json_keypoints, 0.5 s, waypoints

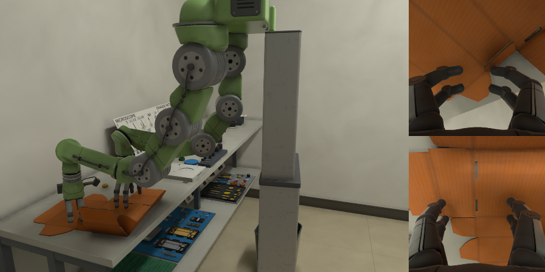R 478 -93 32, 0 0 -100, -3 100 0, 113, tips 18 -66 149, 18 63 149, -18 69 147, -18 -67 148. L 587 105 40, 12 -8 -99, -65 75 -14, 43, tips 19 29 131, 18 -30 131, -18 -30 130, -18 30 131. Base. Camera -128 992 596, 25 -94 -25, -97 -25 -2
{"right": {"points": [478.8, -93.4, 151.9, 480.8, -159.7, 31.7, 476.2, -26.3, 32.1], "thumb": [17.9, -66.1, 148.9], "index": [18.4, 63.4, 148.8], "middle": [-18.4, 68.6, 147.0], "ring": [-18.4, -66.9, 148.3]}, "left": {"points": [572.1, 114.9, 158.8, 566.2, 128.8, 35.6, 607.4, 81.4, 44.7], "thumb": [18.9, 29.0, 130.7], "index": [18.4, -30.5, 130.5], "middle": [-18.4, -30.3, 130.1], "ring": [-18.4, 29.8, 130.5]}, "base": [0.0, 0.0, 0.000]}

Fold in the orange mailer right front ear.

{"right": {"points": [464.3, -98.1, 205.2, 460.5, -160.1, 85.0, 467.8, -35.4, 85.4], "thumb": [18.0, -73.9, 146.5], "index": [18.4, 45.6, 146.7], "middle": [-18.4, 44.6, 145.8], "ring": [-18.4, -46.3, 146.6]}, "left": {"points": [556.0, 122.1, 199.7, 543.3, 149.0, 76.0, 588.6, 78.5, 84.7], "thumb": [18.4, 40.6, 143.2], "index": [18.4, -40.6, 144.2], "middle": [-18.4, -41.4, 144.3], "ring": [-18.4, 40.3, 144.2]}, "base": [-0.3, 0.0, 0.000]}
